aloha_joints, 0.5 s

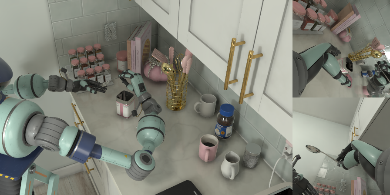R joints 26 58 -26 92 10 49 76, 563 -274 251, 42 90 -9, 19 1 98, 0, tips 15 40 124, 25 51 125, 6 54 125, -10 44 55. L joints 59 22 -71 102 34 -34 132, 558 -152 149, -4 -99 -15, -93 -2 36, 96, tips 16 12 123, 21 -105 124, 4 -106 125, -12 -107 121. Torso joints 443. Camera -690 -847 1197, 74 27 -61, 34 -94 0
[1.031, 0.383, -1.241, 1.776, 0.596, -0.601, 2.299, 1.00, 0.016, 0.012, 0.123, 0.021, -0.105, 0.124, 0.004, -0.106, 0.125, -0.012, -0.107, 0.121, 0.447, 1.010, -0.446, 1.607, 0.182, 0.854, 1.329, 0.00, 0.015, 0.040, 0.124, 0.025, 0.051, 0.125, 0.006, 0.054, 0.125, -0.010, 0.044, 0.055, 0.443]

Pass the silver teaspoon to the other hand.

[1.138, 0.287, -1.476, 1.426, 0.664, -0.164, 1.984, 1.00, 0.015, 0.013, 0.124, 0.021, -0.106, 0.124, 0.004, -0.107, 0.125, -0.012, -0.107, 0.121, 0.451, 1.014, -0.446, 1.598, 0.183, 0.862, 1.336, 0.00, 0.019, 0.060, 0.116, 0.022, 0.041, 0.122, 0.005, 0.044, 0.120, -0.010, 0.044, 0.055, 0.443]
